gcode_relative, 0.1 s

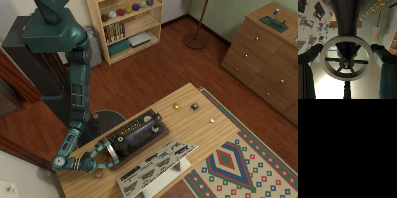R 187 -388 201, 87 49 1, -42 75 50, 134, tips 0 -77 153, 65 37 153, -64 37 154. Base. Camera 341 -680 1113, 8 54 -84, 99 -10 3

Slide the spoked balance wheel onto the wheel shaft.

G91 G1 X0.0 Y0.0 Z0.0 A0.0 B0.0 C0.0 S142.9
M100 (thumb) 0.0 -4.0 -0.5
M100 (index) 3.3 1.7 -0.1
M100 (middle) -3.0 1.8 -0.1
